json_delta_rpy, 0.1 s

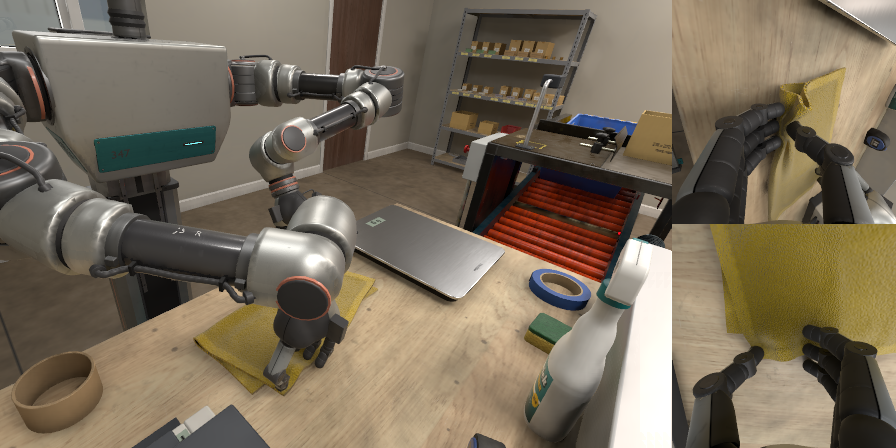R 657 -73 20, -13 -1 -99, -17 99 2, 44, tips 0 -33 145, 23 30 147, 0 29 146, -23 29 146. L 489 121 36, 53 3 -85, 85 5 53, 7, tips 0 12 145, 23 -9 146, 0 -13 148, -23 -10 146. Camera 912 -320 445, -56 68 -46, 74 67 8

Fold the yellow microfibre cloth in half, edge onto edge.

{"right": {"position": {"x": 0.2, "y": 1.9, "z": 0.0}, "grip": 0.28, "thumb": {"thumb_x": 0.0, "thumb_y": 2.6, "thumb_z": 0.0}, "index": {"index_x": 0.0, "index_y": -1.3, "index_z": 0.0}, "middle": {"middle_x": 0.0, "middle_y": -1.2, "middle_z": 0.0}, "ring": {"ring_x": 0.0, "ring_y": -1.2, "ring_z": -0.1}}, "left": {"grip": 0.00}}
